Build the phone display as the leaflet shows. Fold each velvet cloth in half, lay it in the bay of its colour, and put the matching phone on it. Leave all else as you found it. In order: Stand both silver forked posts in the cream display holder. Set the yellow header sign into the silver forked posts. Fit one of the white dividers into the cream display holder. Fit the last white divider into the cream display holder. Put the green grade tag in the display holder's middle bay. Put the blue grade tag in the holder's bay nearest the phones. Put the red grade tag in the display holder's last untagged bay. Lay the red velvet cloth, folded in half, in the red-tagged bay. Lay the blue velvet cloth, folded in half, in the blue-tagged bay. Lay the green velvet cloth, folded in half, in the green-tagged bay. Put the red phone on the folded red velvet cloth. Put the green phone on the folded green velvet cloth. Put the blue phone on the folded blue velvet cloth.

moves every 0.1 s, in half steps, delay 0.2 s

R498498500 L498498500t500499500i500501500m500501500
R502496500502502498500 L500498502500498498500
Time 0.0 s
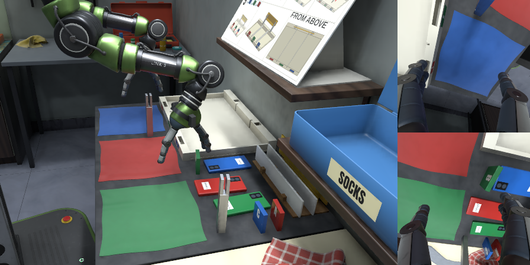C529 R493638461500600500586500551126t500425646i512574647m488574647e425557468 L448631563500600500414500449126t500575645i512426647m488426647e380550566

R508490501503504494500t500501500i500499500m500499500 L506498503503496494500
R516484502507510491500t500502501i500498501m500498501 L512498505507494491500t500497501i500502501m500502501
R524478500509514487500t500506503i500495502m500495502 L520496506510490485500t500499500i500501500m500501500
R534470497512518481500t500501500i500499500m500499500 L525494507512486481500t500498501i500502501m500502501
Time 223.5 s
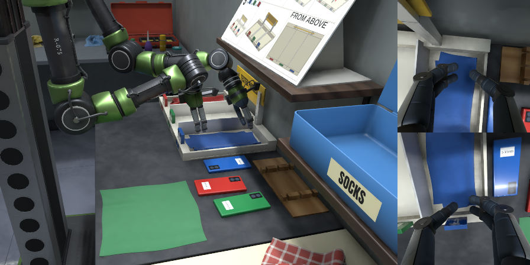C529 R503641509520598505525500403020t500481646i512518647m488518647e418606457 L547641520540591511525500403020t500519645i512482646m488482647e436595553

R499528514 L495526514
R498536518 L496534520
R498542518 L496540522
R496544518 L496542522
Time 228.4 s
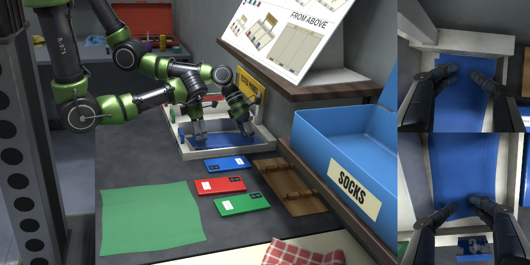C529 R504655518520598505525500403020t500481646i512518647m488518646e420606458 L550657525540591511525500403020t500519645i512482646m488482646e439594554

R483494492
hold
R492498497
hold
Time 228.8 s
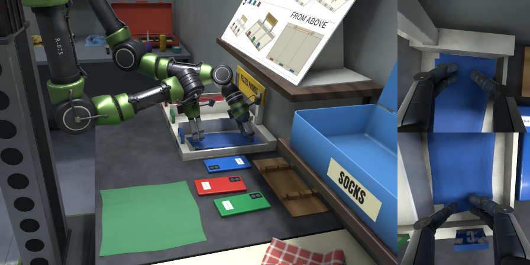C529 R501654516520598505525500403020t500481646i512518647m488518646e418606457 L550657525540591511525500403020t500519645i512482646m488482646e439594554

hold
Lm500499500
hold
R500498500500498498500t500499500i500501500
R502498500500492498500
R506498501500484496500t500498500i500502500m500502500
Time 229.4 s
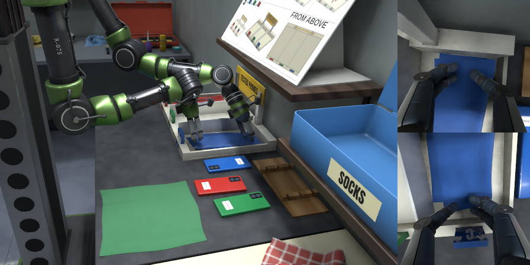C529 R500653516520598505525500403020t500481646i512518647m488518646e417606456 L550657525540591511525500403020t500519645i512482646m488482646e439594554

R510498501501476494500
R512496501499470492500t500497500i500503500m500503500
R514496501499468490500
R516496502499466490500t500497500i500503500m500503500
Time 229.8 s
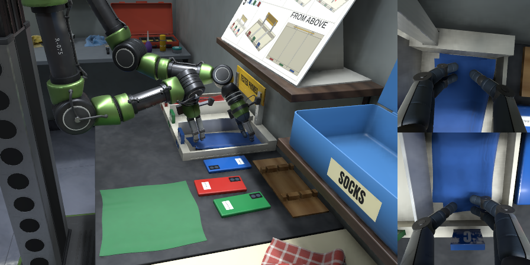C529 R502653516522597507534499406024t500479646i512520647m488520646e418606457 L550657525540591511525500403020t500519645i512482646m488482646e439594554

R516496502501466490500
R516496504501466490500t500497500i500503500m500503500
R514498505501466490500
R512498505499466490500t500497500i500503500m500503500
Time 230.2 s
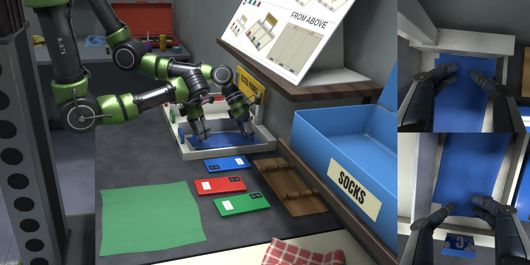C529 R505653516526596512551496414030t500476646i512523647m488523646e421605458 L550657525540591511525500403020t500519645i512482646m488482646e439594554

R511498507499466490500
R509498507499466492500t500497500i500503500m500503500
R509498509499466492500
R507498511499466492500t500497500i500503500m500503500
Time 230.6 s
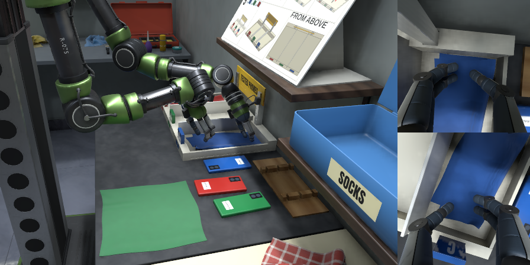C529 R507653517529594517567493426036t500473646i512526647m488526646e424605459 L550657525540591511525500403020t500519645i512482646m488482646e439594554

R507498513501466490500
R505500515501466490500t500497500i500503500m500504500
R504500517501466490500m500503500
R502500518499466490500t500497500i500503500m500503500
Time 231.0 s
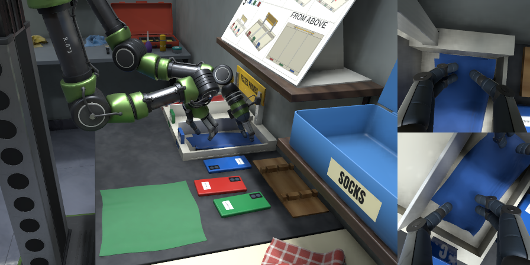C529 R509653519530593523580489440042t500469646i512529647m488529647e427605461 L550657525540591511525500403020t500519645i512482646m488482646e439594554

R500502520499466490500m500502500
R498502522499468492500
R496500524501472492500
R494502520501480494500
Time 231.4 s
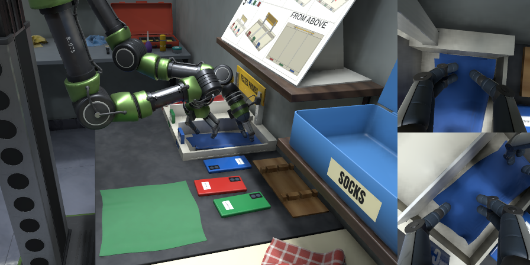C529 R509653522530591528589484457048t500467646i512532647m488532647e430604462 L550657525540591511525500403020t500519645i512482646m488482646e439594554

R492502515
R493502513
R495500512
R495500508
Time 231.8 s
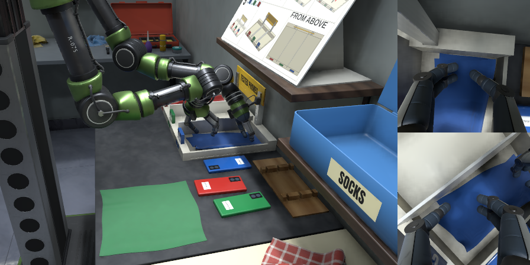C529 R509653526529590532593481467049t500466646i512532647m488532647e431604463 L550657525540591511525500403020t500519645i512482646m488482646e439594554

hold
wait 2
R498504502
R498510504
R498514504
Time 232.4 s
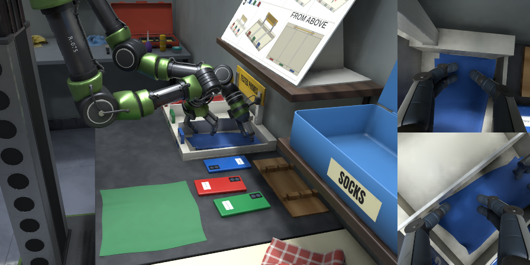C529 R508654527529590532593481467049t500466646i512532647m488532647e431604464 L550657525540591511525500403020t500519645i512482646m488482646e439594554

R498514504
R498510502
R498508502
R496504500
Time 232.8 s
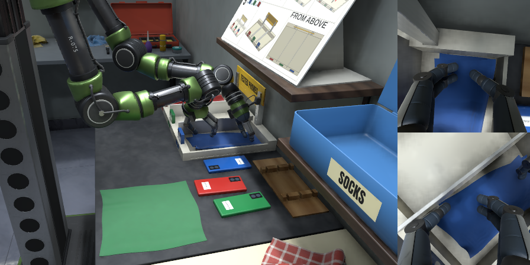C529 R508656527529590532593481467049t500466646i512532647m488532647e431604464 L550657525540591511525500403020t500519645i512482646m488482646e439594554

R492504497
R488504495t500499500
R485504492
R481502492
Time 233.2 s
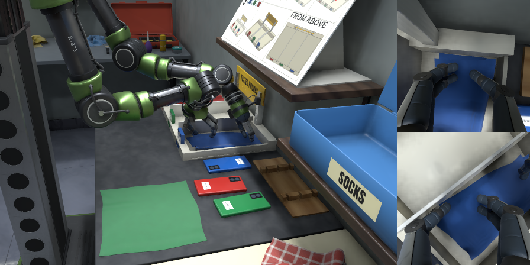C529 R508656528529590532593481467048t500467646i512532647m488532647e431604464 L550657525540591511525500403020t500519645i512482646m488482646e439594554

R479502492t500497500
R481502492t500496500
R483502492
R485502492
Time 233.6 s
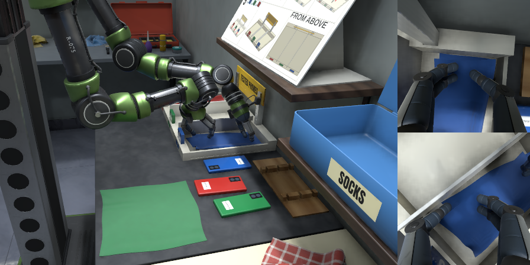C529 R505656526529590532593481467047t500468645i512532647m488532647e429604463 L550657525540591511525500403020t500519645i512482646m488482646e439594554

R486502495t500497501
Rt500497501
Rt500496501
hold
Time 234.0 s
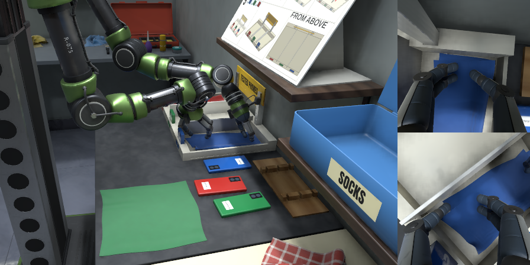C529 R503656525529590532593481467048t500467645i512532647m488532647e427605462 L550657525540591511525500403020t500519645i512482646m488482646e439594554

hold
R496496498
R496490498498500500500t500494500i500502499m500502500
R496484496496504502500t500495500i500502500
R499480492494510503500t500497500i500504500m500504500 Lm500501500
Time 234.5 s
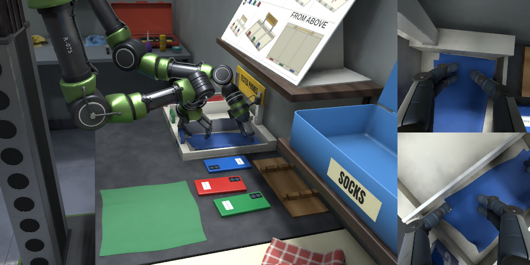C529 R503656525529590532593482467050t500465646i512532647m488532647e426605461 L550657525540591511525500403020t500519645i512482646m488482646e439594554

R500480484491518509500t500499500
R503484474487526511500t500498500i500505500m500505500
R503488468482532514500i500504500
R504494464480536516500t500497500i500505500m500504500
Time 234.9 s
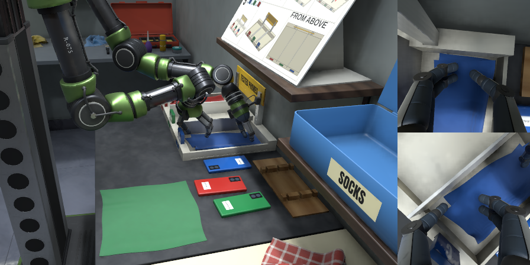C529 R503653523528592527591483462057t500461646i512536647m488536647e426605462 L550657525540591511525500403020t500519645i512482646m488482646e439594554

R502498462480536516500t500497500i500504500m500504500
R502502464480534516500t500496500i500504500m500504500
R501506470485526513500
R500506480489520509500
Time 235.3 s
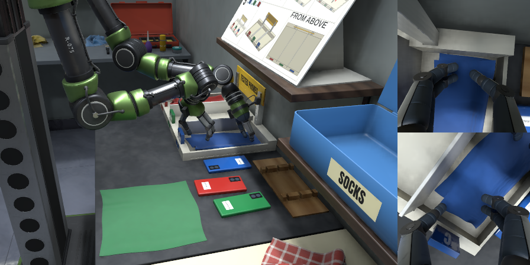C529 R503653517524597511583486446066t500458646i512541647m488541647e428605462 L550657525540591511525500403020t500519645i512482646m488482646e439594554

R499504488
hold
hold
hold
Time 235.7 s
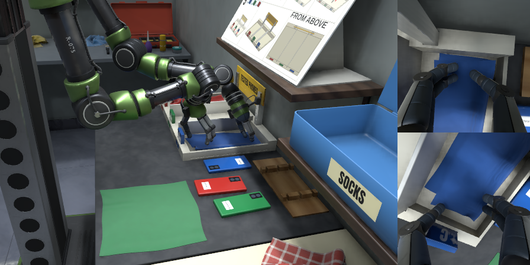C529 R504654513519598503577487438069t500456646i512543647m488542646e429604462 L550657525540591511525500403020t500519645i512482646m488482646e439594554

R498506502
R500510502
R500514502
R500512502
R500510502
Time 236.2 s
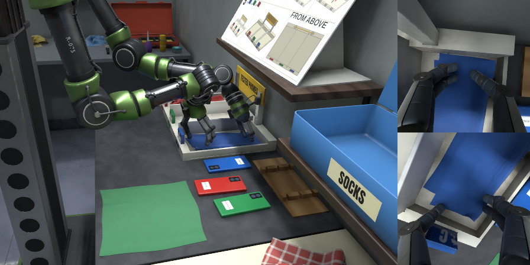C529 R504655513519598503577487438070t500456646i512543647m488542646e429604462 L550657525540591511525500403020t500519645i512482646m488482646e439594554

hold
R500502502
R498502504
R497502508
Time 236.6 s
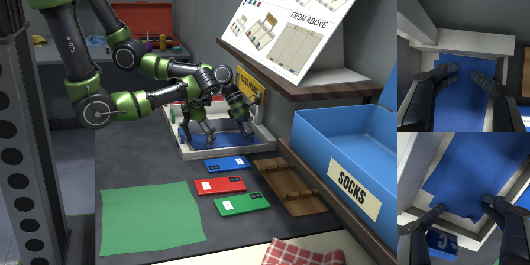C529 R504656514519598503577487438070t500456646i512543647m488542646e429604463 L550657525540591511525500403020t500519645i512482646m488482646e439594554

R497502514
R496500516
R496500518
R498502518
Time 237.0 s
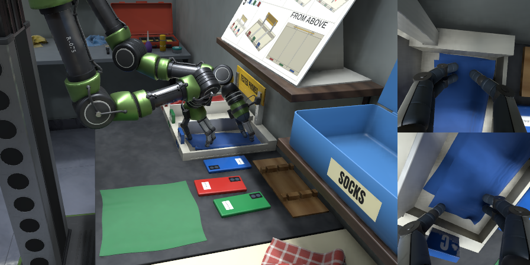C529 R504656515519598503577487438069t500456645i512543647m488542646e430604463 L550657524540591511525500403020t500519645i512482646m488482646e439594554

R498502518
R496502518
R496500516
R497500512
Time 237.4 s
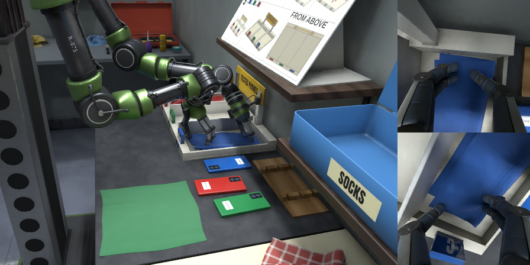C529 R504657518519598503577487438069t500457645i512543647m488542646e431604464 L550657524540591511525500403020t500519645i512482646m488482646e439594554

hold
R498500504t500498500
Lm500499500
hold
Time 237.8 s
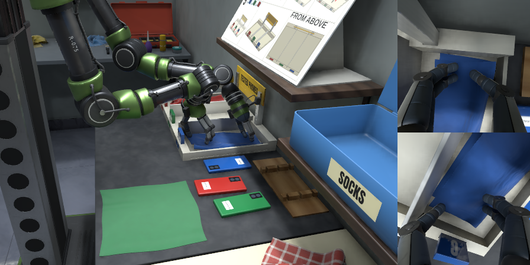C529 R504657520519598503577487438069t500457645i512543647m488542646e431604465 L550657525540591511525500403020t500519645i512482646m488482646e439594554

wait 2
L498496500
Rt500498500 L498492500
R500500500 L498486500
R502500500 L498482500
R504500500t500498501 L498482500
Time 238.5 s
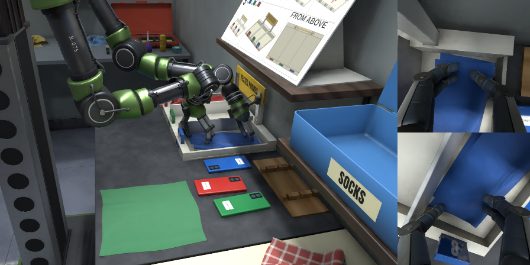C529 R503657520519598503577487438069t500456645i512543647m488542646e431604465 L550656524540591511525500403020t500519645i512482646m488482646e439594554

R506500501 L498486500
R508502501 L498490500
R508502503
R508502503t500501500
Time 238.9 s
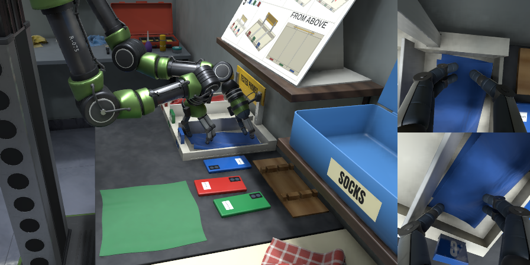C529 R504656520519598503577487438071t500454646i512543647m488542646e432604465 L550654524540591511525500403020t500519645i512482646m488482646e439594554

hold
Rt500502500
hold
Rt500502500
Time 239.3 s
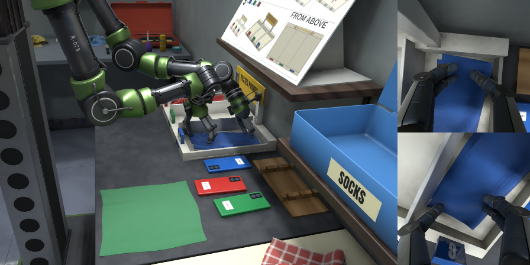C529 R505656520519598503578487438071t500454646i512543647m488542646e433603466 L550653524540591511525500403020t500519645i512482646m488482646e439594554

R500502498t500503500
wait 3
Rt500502500
hold
hold
R498494498498500500500t500502500 L498494502
R498484498 L498486502
R496470498498502500500 L495474506
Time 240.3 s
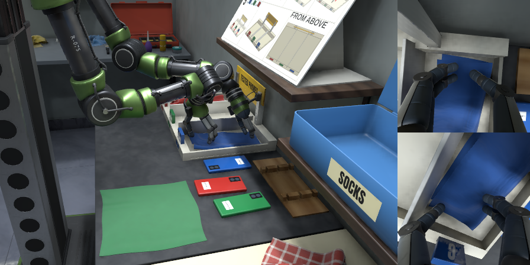C529 R506656520519598503577487438069t500456646i512543647m488542646e433603466 L550653524540591511525500403020t500519645i512482646m488482646e439594554

R492456495500506502500t500499500 L491462507
R482442494500514504500 L484452515
R471430491501524508500t500501500i500499500m500499500 L476442522
R459430492501532510500t500503500i500498500m500498500 L463444526500500502500
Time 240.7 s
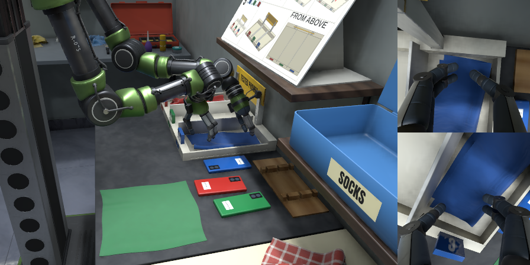C529 R505653520519598502577487437068t500457646i512543647m488542646e433603466 L549650525540591511525500403020t500519645i512482646m488482646e438595554

R445438490501536512500t500507500i500495500m500495500 L451450527500498504500t500501500i500499500m500499500
R433450491501536512500t500504500i500495500m500495500 L440460522497498508500
R421464490501534512500t500505500i500496500m500496500 L430470517497496512500t500501500i500499500m500499500
R414472491501532512500t500511498i500491499m500491499 L422478514496496516500t500502500i500498500m500498500
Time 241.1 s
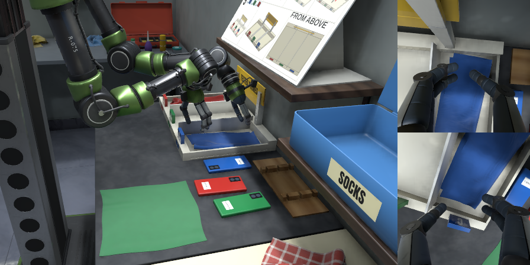C529 R500642518514599500566491426064t500460646i512541647m488541646e430604464 L544641529539591510525500403021t500520645i512482646m488481646e433597556

R410478491501530510500t500502500i500498500m500498500 L420484514496494518500i500499500m500499500
R410482495501526510500t500508499i500493499m500493499 L418488514494494520500t500503500i500497500m500497500
R411490501501522508500t500500501i500497501m500497501 L414492514494494523500t500501500i500499500m500499500
R413498507499516506500t500503500i500495500m500496500 L412496515491494527500t500503500i500497500m500497500
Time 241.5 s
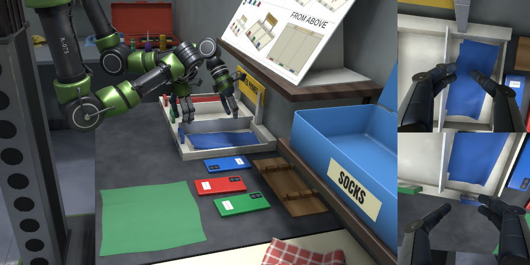C529 R486636517507600499551495414048t500468645i512534646m488534646e421605459 L532637532532594509527500404024t500521645i512480647m488480646e426600558

R415504510500514504500t500502500i500499500m500499500 L412500515491492529500t500501500i500499500m500499500
R418504512500512504500t500509498i500494499m500494499 L414502514493492529500t500503500i500497500m500497500
R425504511502510504500t500503500i500496500m500496500 L420502512493494525500
R435504510502508504500t500501501m500496501 L431502511494494523500i500498500m500498500
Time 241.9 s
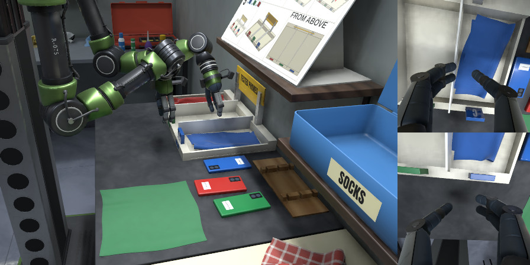C529 R471636517503600498542497409042t500471645i512530647m488530646e411606453 L518636534518598506531500405029t500524645i512478647m488478646e419602560

R445504509502506502500t500505499i500495499m500495499 L443502510494496520500
R457504506502504502500t500499500i500500501m500501500 L455500508496496516500
R467502505500504502500i500500501m500500501 L465500505497496512500
R478502504t500497501m500501501 L476500504
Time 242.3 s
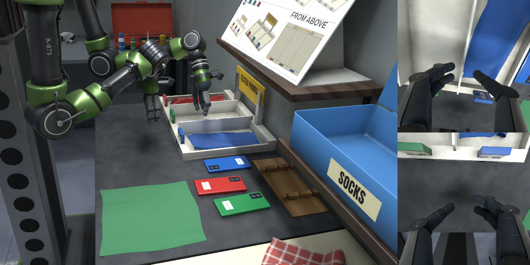C529 R460636519501600498537498407033t500475645i512525646m488525646e406605447 L505637536505600502534501406033t500526645i512476647m488475646e414604561

hold
L494500501500500502500
L498498500
hold
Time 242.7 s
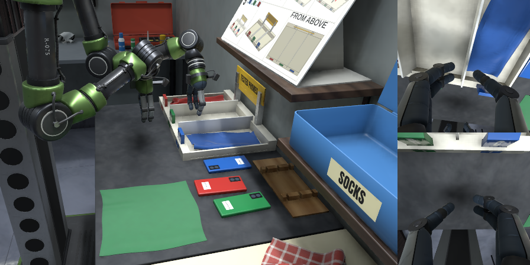C529 R456637520501600498535498406034t500474645i512525647m488525647e404605445 L501637537500600501536501407034t500526645i512475647m488475646e412604562

hold
B500499500
B498494499
B494486496
